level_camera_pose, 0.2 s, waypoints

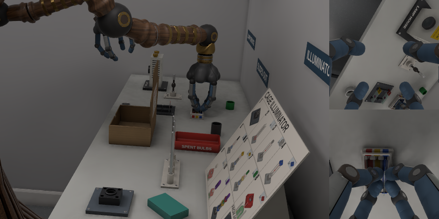R 172 526 1610, 0 100 -1, 65 0 -76, 10, tips 0 -15 179, 15 0 178, 0 14 178, -15 0 179. L -182 376 1865, 36 92 17, 19 -25 95, 89, tips 0 55 179, 55 0 179, 0 -55 179, -55 0 179. Base. Camera 565, 2 32 95, 100 -5 0
R543631653500600499565500424010t500500500i500500500m500500500r500500500 L454594716536592517519475595089t500500500i500500500m500500500r500500500 B500500500

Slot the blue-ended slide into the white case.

R543631652500600499565499424022t500495500i508500501m500507501r495501500 L454594716536592517518475595090
